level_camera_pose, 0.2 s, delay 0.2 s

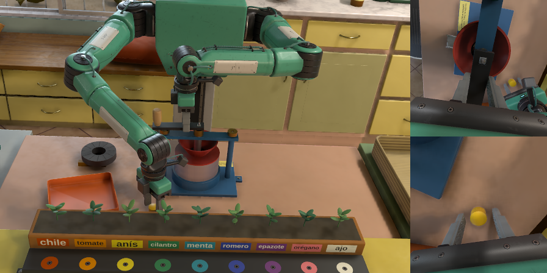R -88 991 1089, 0 100 0, 63 0 -78, 50. L -5 800 1253, 4 100 0, 2 0 -100, 30. Base. Camera 1791, 4 56 83, 100 -6 0
R478748522500600500563500422050 L499700563504600500502500400030 B500500500

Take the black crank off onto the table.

R478727522500600500554500416050 L502690563500600501499501400021
